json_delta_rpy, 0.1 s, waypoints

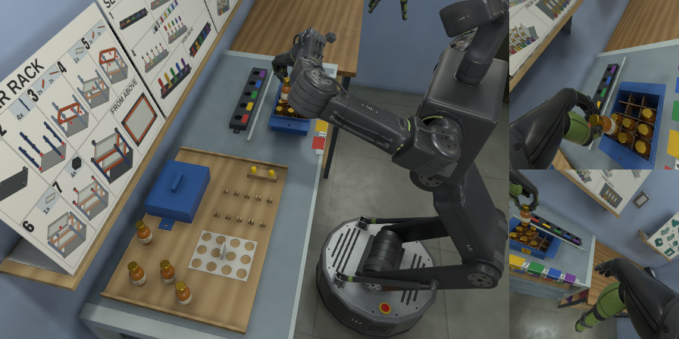R 314 -374 1167, 0 0 -100, 100 0 0, 96, tips 15 -12 123, 21 106 124, 4 106 125, -13 107 122, -28 104 102. L 525 -31 1028, 0 -1 -100, -91 42 0, 18, tips 15 -31 124, 24 -64 125, 6 -64 125, -10 -43 56, -22 -42 51. Base. Camera 112 956 1778, 32 -58 -75, -88 -48 0

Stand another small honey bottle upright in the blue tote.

{"right": {"position": {"x": 0.4, "y": 0.0, "z": 0.0}, "rotation": {"roll": 0.0, "pitch": -0.1, "yaw": 0.0}}, "left": {"position": {"x": -1.6, "y": -30.7, "z": -1.0}, "rotation": {"roll": -0.1, "pitch": -0.2, "yaw": 3.0}, "grip": 0.03, "thumb": {"thumb_x": 0.0, "thumb_y": -11.1, "thumb_z": -2.9}, "index": {"index_x": -1.0, "index_y": 6.0, "index_z": -1.1}, "middle": {"middle_x": 0.0, "middle_y": 5.9, "middle_z": -2.1}, "ring": {"ring_x": -0.1, "ring_y": -0.2, "ring_z": 0.9}, "little": {"little_x": 0.3, "little_y": 0.0, "little_z": -0.1}}, "base": {"forward": -0.2, "left": 0.2, "turn_left": 0.0}}
